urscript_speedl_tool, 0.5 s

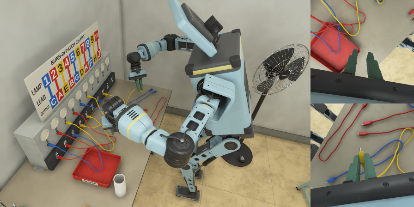R -53 907 1149, 23 86 -45, -89 0 -46, 11. L -144 808 695, -5 97 23, 96 -2 26, 22. Base. Camera 1016, 3 67 74, 100 -5 0

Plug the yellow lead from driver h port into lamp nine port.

speedl(in_tool([-0.033, 0.059, -0.047, -0.56, 0.00, 0.93]), a=5) # right
rq_move(255) # right
speedl(in_tool([0.000, 0.000, 0.000, 0.00, 0.00, 0.00]), a=5) # left
rq_move(205) # left
set_base([0.000, 0.000, 0.000])
